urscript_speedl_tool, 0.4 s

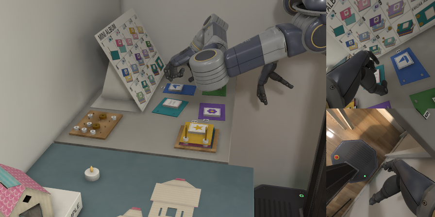R 463 640 1351, 62 76 -18, -76 64 9, 96, tips 15 -12 123, 21 106 124, 4 106 125, -13 107 122, -28 104 102. L 64 535 1241, 1 100 -1, 100 -1 -9, 36, tips 15 -12 112, 15 -82 113, 7 -43 74, -10 -40 66, -21 -39 59. Base. Camera 1401, 0 46 89, 100 0 0

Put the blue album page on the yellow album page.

speedl(in_tool([-0.002, 0.000, 0.000, 0.00, 0.00, 0.00]), a=5) # right
rq_move(0) # right
set_thumb([0.000, 0.000, 0.000]) # right
set_index([0.000, 0.000, 0.000]) # right
set_middle([0.000, 0.000, 0.000]) # right
set_ring([0.000, 0.000, 0.000]) # right
set_little([0.000, 0.000, 0.000]) # right
speedl(in_tool([0.158, -0.045, 0.048, 0.02, -0.02, 0.27]), a=5) # left
rq_move(158) # left
set_thumb([0.000, 0.000, 0.000]) # left
set_index([0.000, 0.000, 0.000]) # left
set_middle([0.000, 0.000, 0.000]) # left
set_ring([0.000, 0.000, 0.000]) # left
set_little([0.000, 0.000, 0.000]) # left
set_base([0.000, 0.000, 0.000])
